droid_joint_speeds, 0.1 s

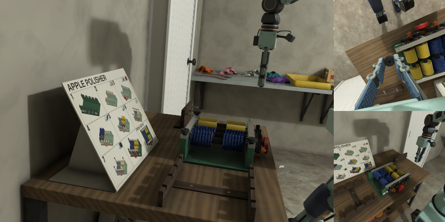R joints 18 -1 -8 122 0 58 -16, 345 -148 249, 0 0 -100, 16 99 0, 26. Torso joints 366. Base. Camera 473 1152 400, 17 -96 -23, -98 -20 7

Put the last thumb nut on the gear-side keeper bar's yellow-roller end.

[-0.13, 0.02, 0.09, -0.04, 0.00, 0.00, -1.54, 0.88, 0.000, 0.000, 0.000, 0.00]
